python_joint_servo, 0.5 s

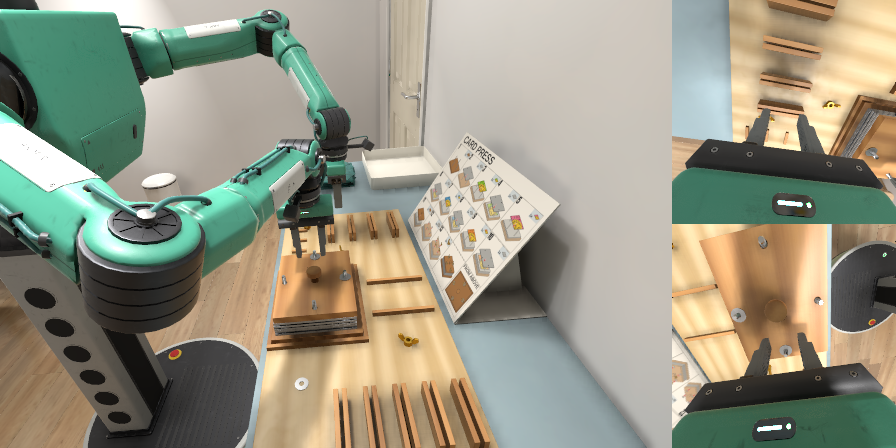R joints 68 34 -87 107 69 -86 -17, 519 -108 929, 0 0 -100, -100 0 0, 40. L joints 96 26 -125 94 -86 58 66, 590 133 923, 0 0 -100, 0 -100 0, 40. Torso joints 739. Base. Camera 576 -731 1360, 0 86 -51, 100 -5 -7
right.servo_j([1.182, 0.593, -1.518, 1.863, 1.210, -1.499, -0.299])
right.gripper.move(0.040)
left.servo_j([1.682, 0.454, -2.174, 1.645, -1.500, 1.010, 1.144])
left.gripper.move(0.040)
torso.move(0.739)
base.move(0.000, 0.000, 0.000)

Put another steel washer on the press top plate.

right.servo_j([1.176, 0.922, -1.511, 1.972, 1.248, -1.425, -0.507])
